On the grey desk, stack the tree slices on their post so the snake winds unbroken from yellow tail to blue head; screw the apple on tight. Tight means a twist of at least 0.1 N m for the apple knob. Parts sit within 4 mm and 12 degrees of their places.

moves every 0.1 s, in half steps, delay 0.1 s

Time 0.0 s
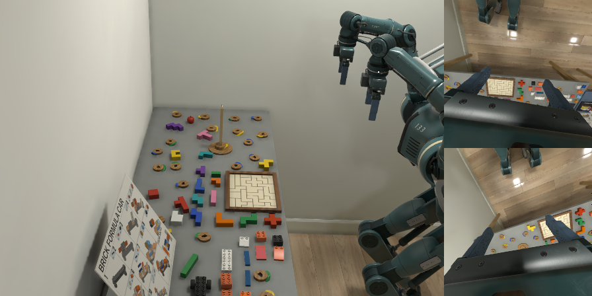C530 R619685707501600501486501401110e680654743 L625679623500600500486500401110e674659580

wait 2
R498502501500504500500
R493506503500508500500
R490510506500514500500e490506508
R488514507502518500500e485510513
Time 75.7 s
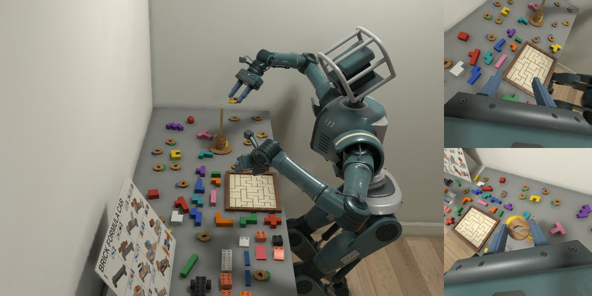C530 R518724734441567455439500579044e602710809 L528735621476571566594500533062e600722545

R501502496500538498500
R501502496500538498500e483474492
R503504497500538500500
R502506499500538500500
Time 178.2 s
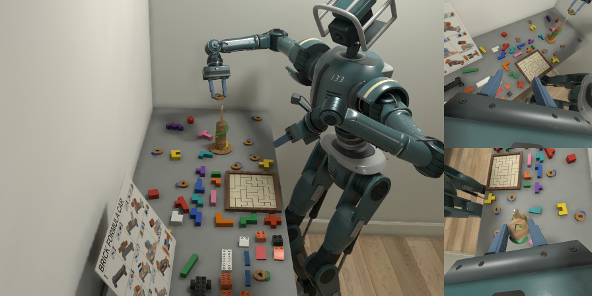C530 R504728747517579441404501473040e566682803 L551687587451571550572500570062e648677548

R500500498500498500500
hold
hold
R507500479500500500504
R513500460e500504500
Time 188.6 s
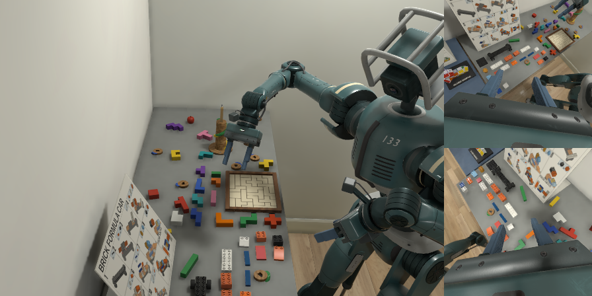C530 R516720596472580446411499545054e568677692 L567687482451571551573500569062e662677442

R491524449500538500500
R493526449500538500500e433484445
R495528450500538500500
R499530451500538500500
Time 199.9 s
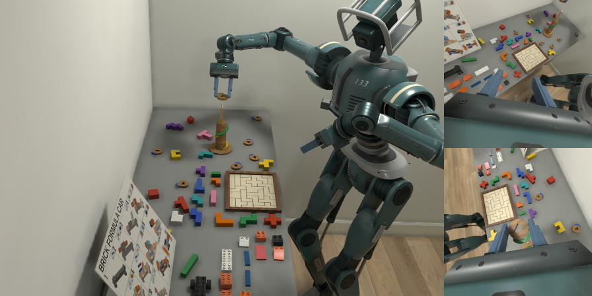C530 R506712715498579439400501504041e569676790 L571687580450571550571500570062e667677542

R481532584500462502500
R482534576501462502500
R487534567502462500500
R490534559502462500500
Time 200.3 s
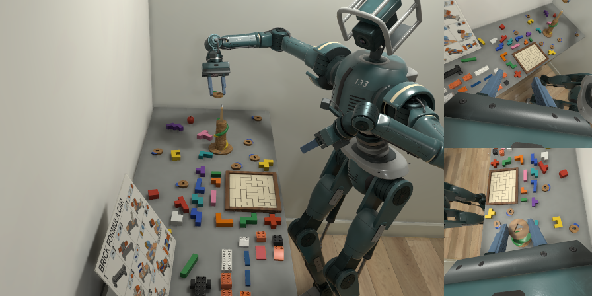C530 R502719733515579440403501477041e566676789 L571687581450571550571500570062e667677542

R492534552502462500500e465492473
R494532542500462500500e462490471
R497528532500464502500e466494470
R502520519501470502500
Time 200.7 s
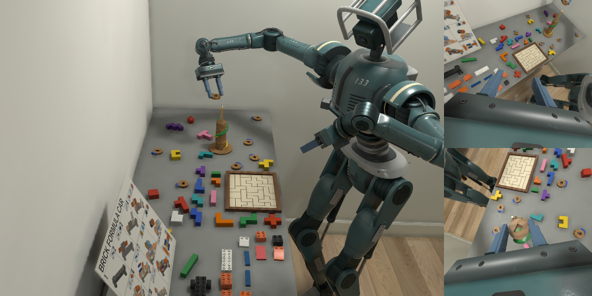C530 R501726743532578447413501450041e558674783 L571687581450571550571500570062e667676542

R503508507502478500500
R502504500
R500502498500496500500
hold
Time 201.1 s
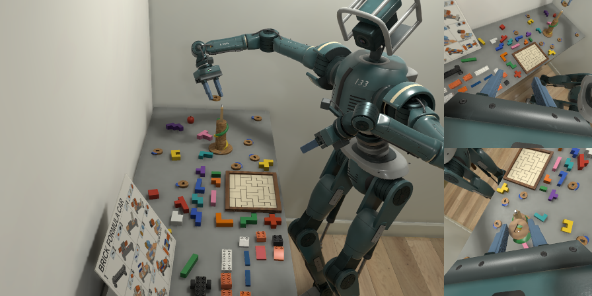C530 R501728745538579452421501439041e554674780 L571687580450571550571500570062e667677542

R500500500
R502500499500500500504
R514500485
R526500469
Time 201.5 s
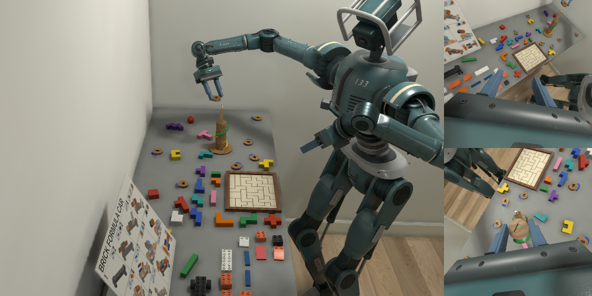C530 R502728744539579452421501438041e554674780 L571687581450571550571500570062e667677542

R529500464
R526504467
R518510477
R509518490
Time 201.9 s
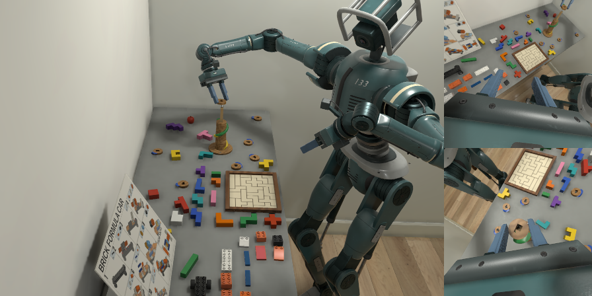C530 R507728737538579452421501438041e558675783 L571687580450571550571500570062e667677542

R503522497
R500522500
R500522500
R500522500
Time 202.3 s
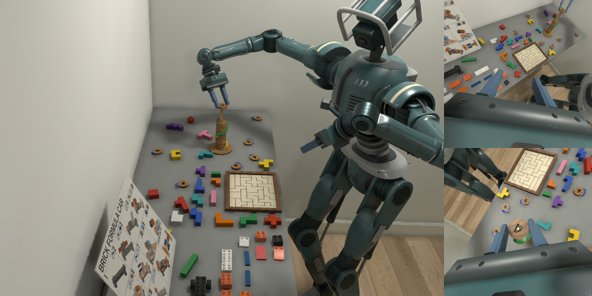C530 R508733736539579452421501438041e558676783 L571687580450571550571500570062e667677542

R500526500
R500530500
R500542500
R500550500
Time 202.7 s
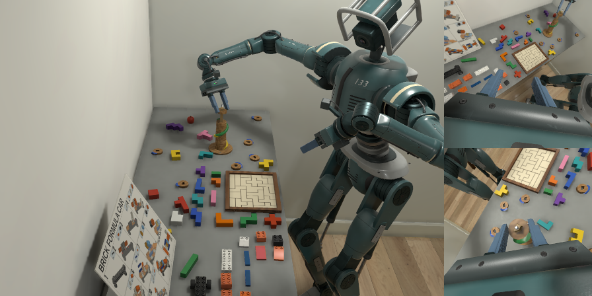C530 R508739736539579452421501438041e557677782 L571687581450571550571500570062e667677542

R500544500
R500532500
R500524500
R500516500
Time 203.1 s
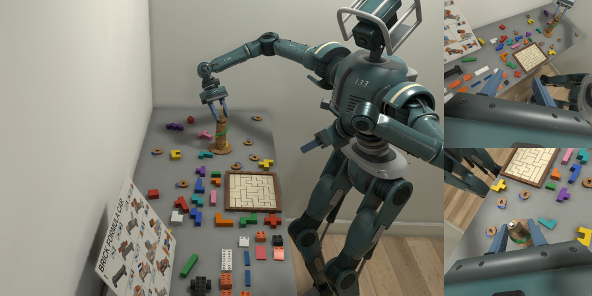C530 R508748736539579452421501438041e555678781 L571687580450571550571500570062e667677542

R500508500
hold
hold
R500502500500500502516
R498498501500502502500
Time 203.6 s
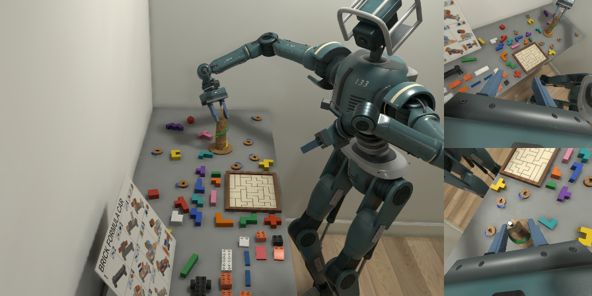C530 R508749736539579452421501438041e555679780 L571687580450571550571500570062e667677542

R494482507500506500500
R494460509500512500500
R502440499500524500500
R512428482500534500497
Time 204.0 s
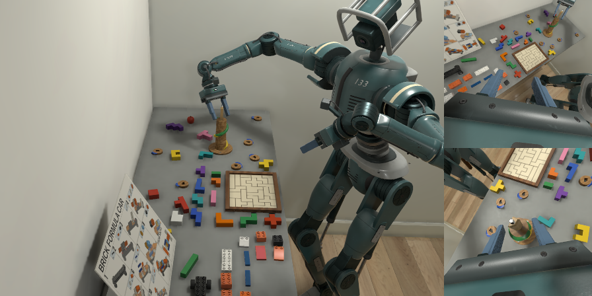C530 R507745737536579450418501442057e557678782 L571688580450571550571500570062e667677542

R518430467500538500500
R519442455500536500500
R517454444500538500500
R512466439498538500500
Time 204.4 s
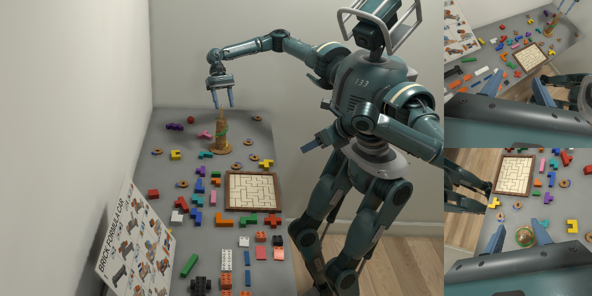C530 R510730731521579443406501466054e568677790 L571687581450571550571500570062e667677542

R505476433498538500500
R496486427500538500500
R487500421500538498500
R478512419499538498500
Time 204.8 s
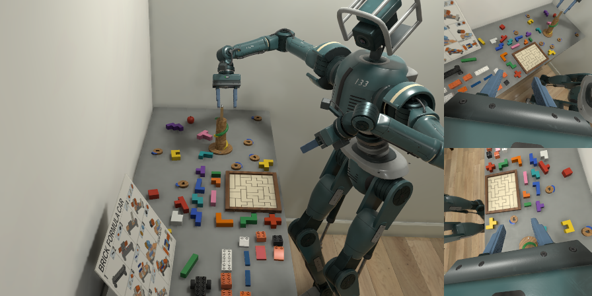C530 R511725716503580440400500494054e572677792 L571687581450571550571500570062e667677542

R466526416498538500500
R458538414500536500500e441488462 Le500500498
R451550419500534500500e432486449 Le500500498
R445556426500532500500e431490441
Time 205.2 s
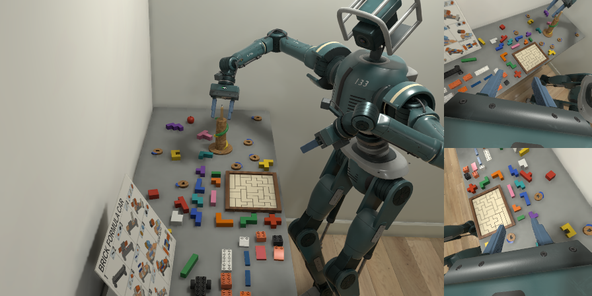C530 R505730698487580441402501522054e561676786 L571687581450571550571501570062e667677542

R442562431500532500500e431498435
R441564435500530502500e435500427
R440568441500528502500 Le502498499
R437570444502528500500
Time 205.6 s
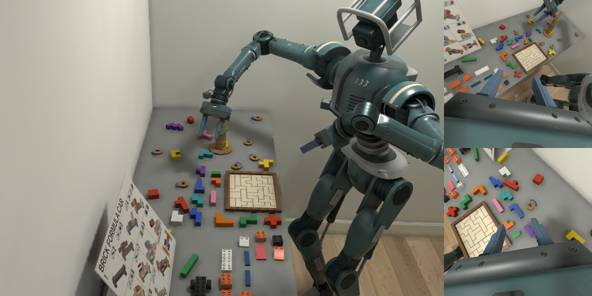C530 R493743682474579445410501544054e546675772 L571688580450571550571500570062e667678542

R437574451502528500500
R437580453502530500500
R438582457500532500500
R443580462500532502500
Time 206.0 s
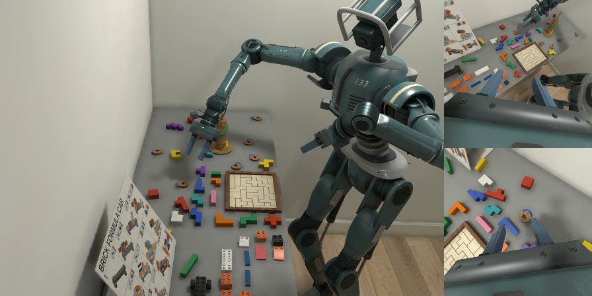C530 R480759670463579452421500561054e535680753 L571687581450571550571500570062e667677542

R460564476501528502500
R476542490502522500500
R486520499502514500500
hold
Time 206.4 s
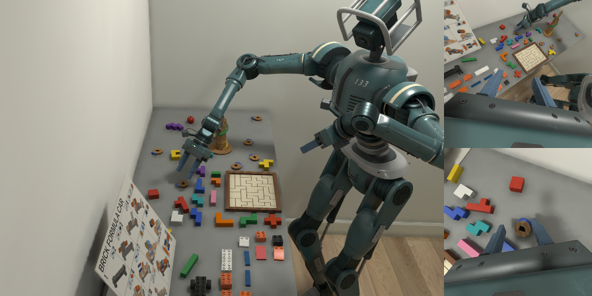C530 R471773664454579460435500576054e532690740 L571688580450571550571500570062e667677542

hold
hold
hold
R500502502
hold
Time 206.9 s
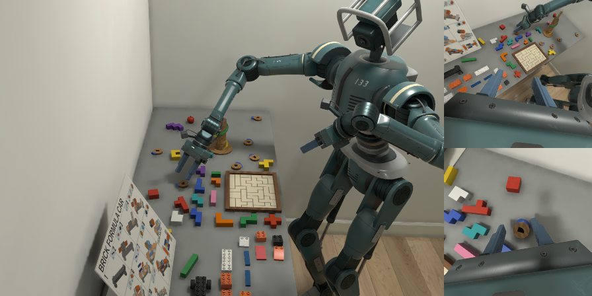C530 R470773664453579462437500577054e532690739 L571687580450571550571500570062e667677542

R500500502
R500500502
hold
hold
R500522500
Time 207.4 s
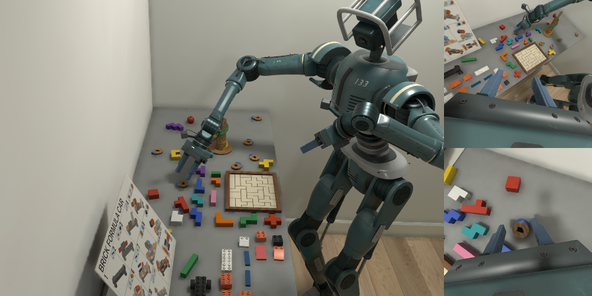C530 R470773664453579462437499577054e532690739 L571687580450571550571500570062e667677542

R500542500
R498544500
R498536500
R500522500
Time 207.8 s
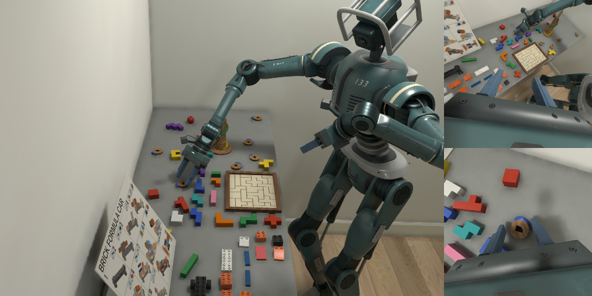C530 R470780664453579462437499577054e532695737 L571688580450571550571500570062e667677542

R502510500
hold
hold
hold
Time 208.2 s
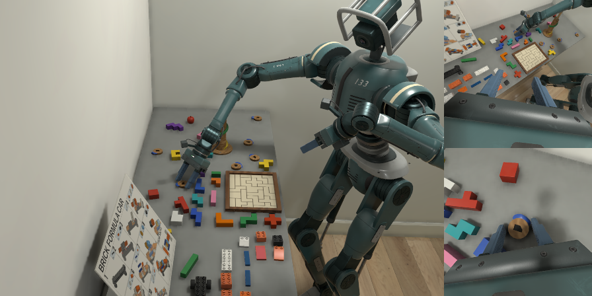C530 R470783664453579462437499577054e532697736 L571687581450571550571500570062e667677542

R498500500500500500479
hold
hold
hold
hold
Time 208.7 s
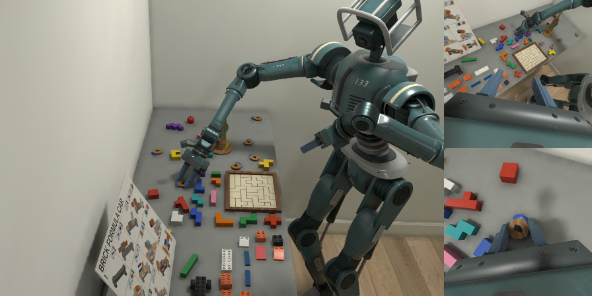C530 R470783664453579462437500577041e532697735 L571687580450571550571500570062e667677542

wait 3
R503480503500502500490
R506456510e498470526
R512432521500504500500e500456545
R517416533500506500500e506450561
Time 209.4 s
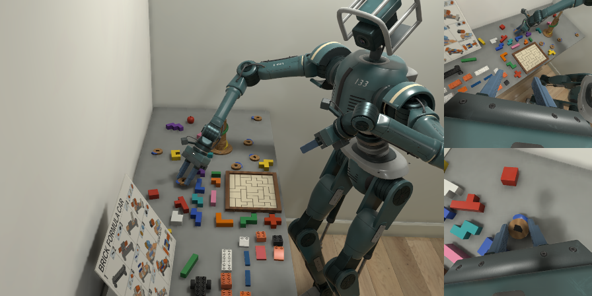C530 R471779665452579462437499578041e532694738 L571687580450571550571500570062e667677542

R523412542500508500500e516452573
R528416549500508500500e519454568
R529422554500506498500
R530424556500506498500
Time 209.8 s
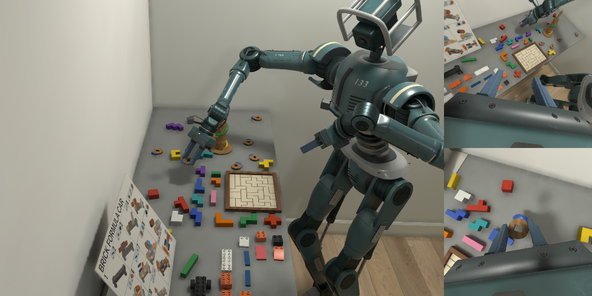C530 R476760674450579465442499581041e535684753 L571687581450571550571500570062e667677542

R533426561
R535428563500504500500
R536434566
R537438570500502500500
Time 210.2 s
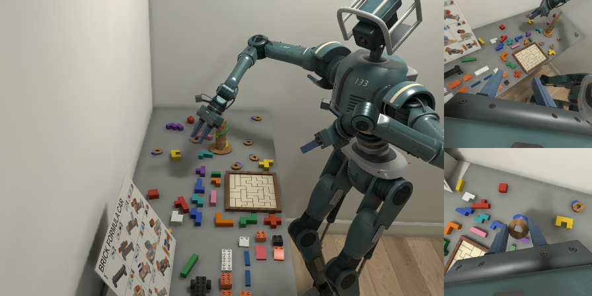C530 R483744687449579467445499583041e544677769 L571687581450571550571500570062e667677542

R541444573
R542448575500502498500
R544456578
R546462578
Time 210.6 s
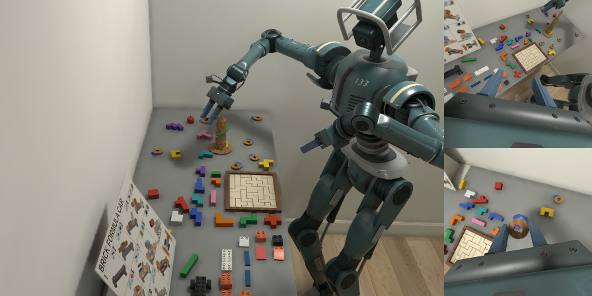C530 R492731703448579468446499584041e559676784 L571687581450571550571500570062e667677542

R549468581
R552476584e603530544
R552486584500502500500e606536537
R554496584
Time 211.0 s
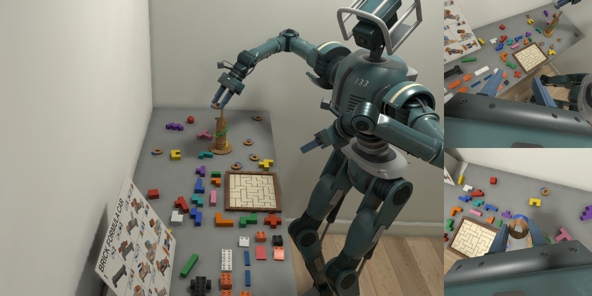C530 R503724721449579468446499584041e580680795 L571688581450571550571500570062e667677542

R557508583500504500500
R554518578500508500500
R537522560500510498500e576516501
R522522538500508498500
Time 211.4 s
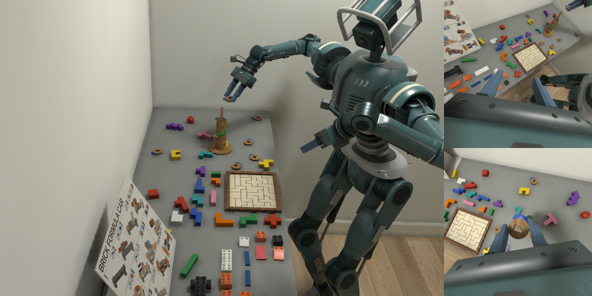C530 R515725738447579469449500586041e605685800 L571687581450571550571500570062e667677542

R510516519500506500500
R503506507
hold
hold
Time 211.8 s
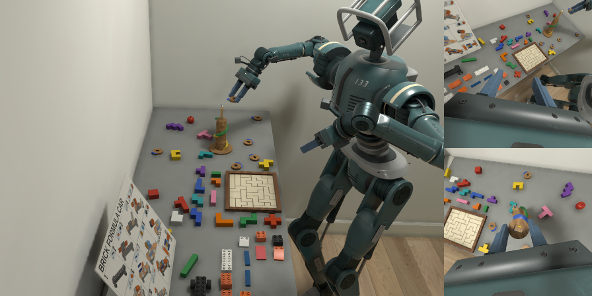C530 R518728744446579472453500588041e611687799 L571687581450571550571500570062e667677542

R475500486500500498504
R451500474
R445502471
R453502473
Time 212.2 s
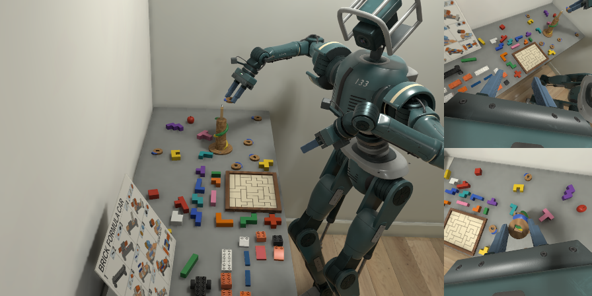C530 R513728741447580472453500588041e604685799 L571687581450571550571500570062e667677542

R469508483
R485516493
R494522499e494504499
R498522500e498506500
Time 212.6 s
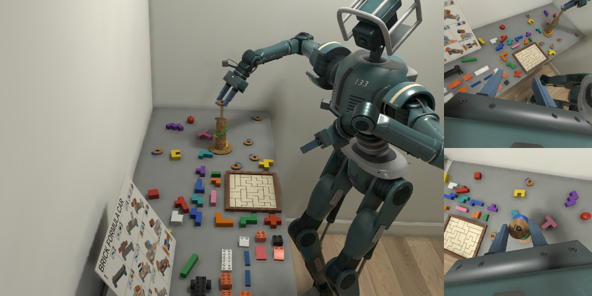C530 R505730737447580472453500588041e594683799 L571688580450571550571500570062e667677542

R500522500
R500524500
R500534500
R500542502
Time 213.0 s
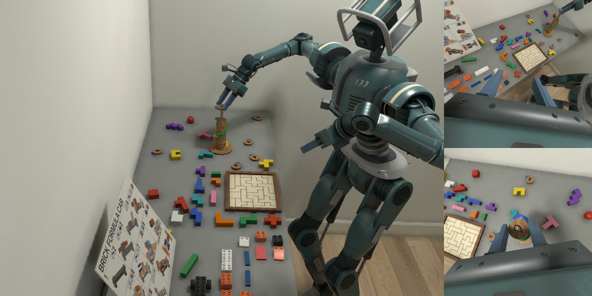C530 R505735737447580472453500588041e593684799 L571687580450571550571500570062e667677542

R500546502
R500544502
R500534502
R500520502
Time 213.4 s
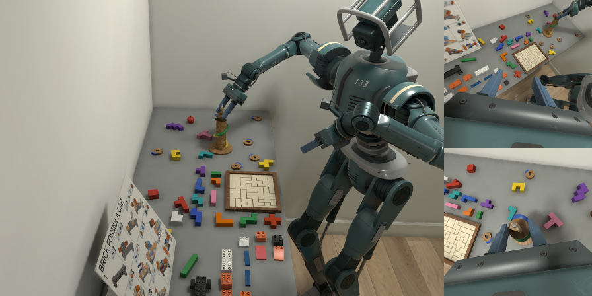C530 R505745737447580472453500588041e592683798 L571687580450571550571500570062e667677542

hold
R500502502
hold
hold
R500502502500500500516
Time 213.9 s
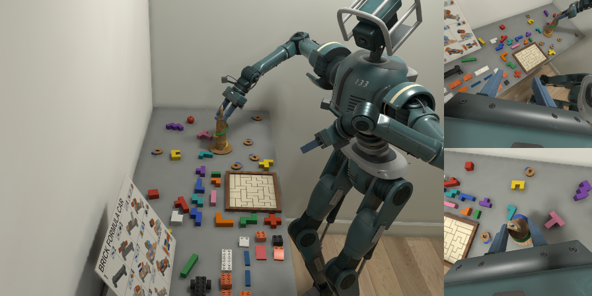C530 R505747737447580472453500588041e591682798 L571687580450571550571500570062e667677542

R501498502500500500522
R518484504502494500500
R534472504502486499500e545508508
R554470498501476496500
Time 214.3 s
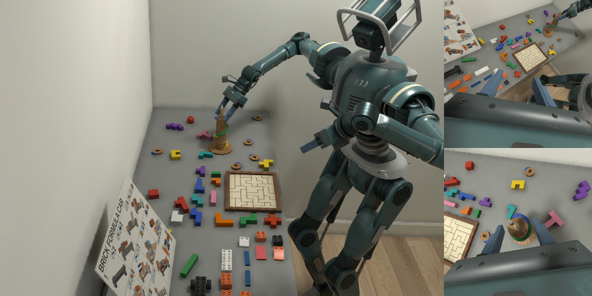C530 R507746738447580471452500588063e593682799 L571688581451571550571500570062e667677542

R566472489501468496500
R565486478503464497500
R556500472503462497500
R542512469503462497500
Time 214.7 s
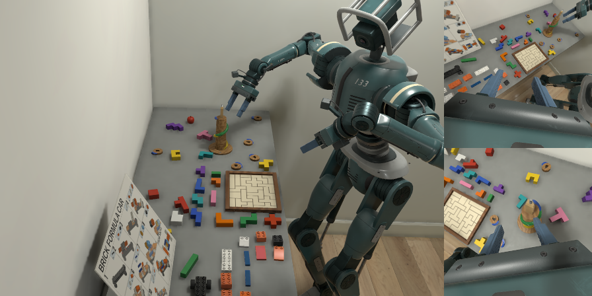C530 R520740735456581461434500575063e604683800 L571687581450571550571500570062e667677542

R534516467503462497500e486502499
R528518466503462497500
R522520466504462499500
R516524467504462499500
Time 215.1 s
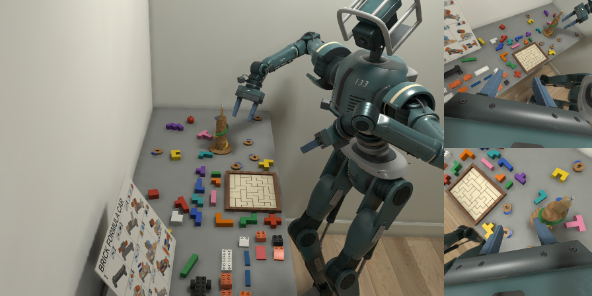C530 R528743728471583453415501553063e602682800 L571688580450571550571500570062e667677542

R512524468502464499500
R510524467503462497500
R507524469504462499500
R505524470504462499500
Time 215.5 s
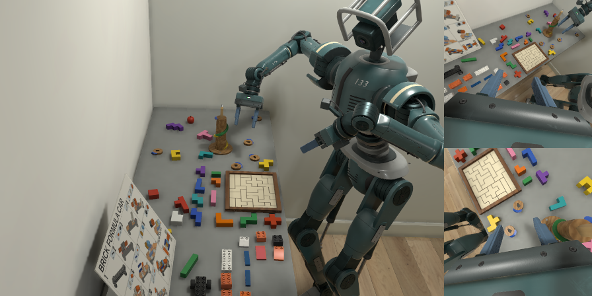C530 R531748721487585449404501526063e591681798 L571687581450571550571500570062e667677542

R502524472502464499500
R498524473502464500500
R498524473504462501500
R496524474504462501500
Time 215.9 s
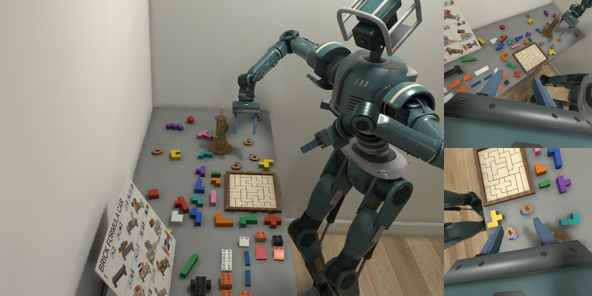C530 R531754715502586449400501498063e578680795 L571687581450571550571500570062e667677542

R495524476504464501500
R493524476504462501500
R491524477502462500500
R490524479502462500500e442494460
